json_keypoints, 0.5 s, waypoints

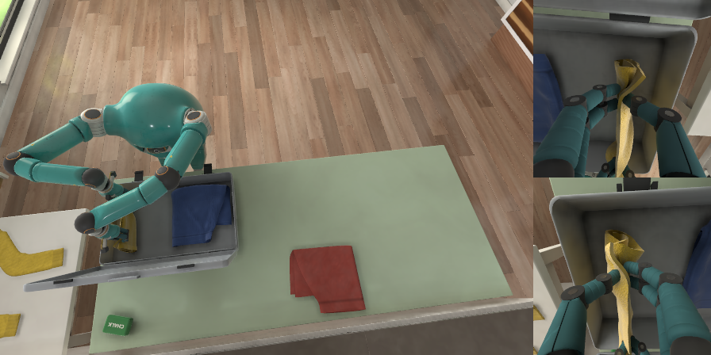R 414 -89 134, 1 -1 -100, -16 99 -1, 3, tips 0 -9 143, 12 10 145, -12 11 145. L 586 -57 136, 1 0 -100, 16 -99 0, 0, tips 0 7 143, 12 -10 146, -12 -9 145. Base. Camera 804 560 1269, -42 -1 -91, -3 100 0
{"right": {"points": [413.7, -88.4, 253.8, 416.1, -100.7, 133.9, 412.6, -78.1, 133.7], "thumb": [0.0, -9.3, 142.6], "index": [11.5, 10.1, 144.8], "middle": [-11.5, 11.4, 145.1]}, "left": {"points": [584.6, -57.6, 256.1, 587.1, -67.3, 136.1, 583.9, -47.5, 136.1], "thumb": [0.0, 7.4, 142.7], "index": [11.5, -10.1, 145.9], "middle": [-11.5, -8.8, 145.1]}, "base": [0.0, 0.0, 0.000]}

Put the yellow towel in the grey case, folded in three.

{"right": {"points": [392.7, 28.8, 187.7, 401.5, -18.9, 77.5, 398.7, -0.2, 71.0], "thumb": [0.0, 11.5, 130.7], "index": [11.5, -6.6, 137.1], "middle": [-11.5, -5.9, 136.8]}, "left": {"points": [565.4, 58.2, 187.0, 573.9, 11.3, 76.4, 570.8, 30.0, 70.0], "thumb": [0.0, -13.7, 130.6], "index": [11.5, 9.6, 136.4], "middle": [-11.5, 8.5, 136.4]}, "base": [0.0, 0.1, 0.000]}
